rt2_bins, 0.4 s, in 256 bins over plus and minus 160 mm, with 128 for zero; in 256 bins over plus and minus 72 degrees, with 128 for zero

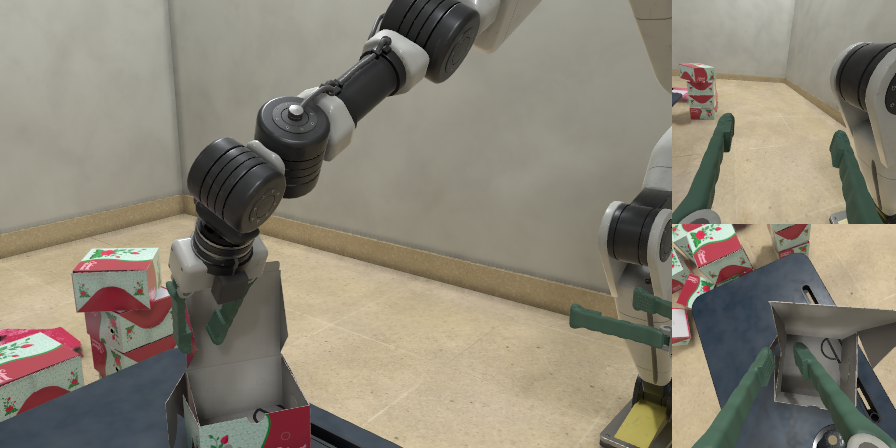R 785 -461 396, -13 -50 -86, -96 27 -1, 26. L 335 -103 377, -33 -94 -7, -94 34 -3, 124. Camera 1220 135 746, -73 -62 -28, -65 76 -1

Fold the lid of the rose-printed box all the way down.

0 129 132 145 129 127 138 202 128 128 128 128 128 128 0
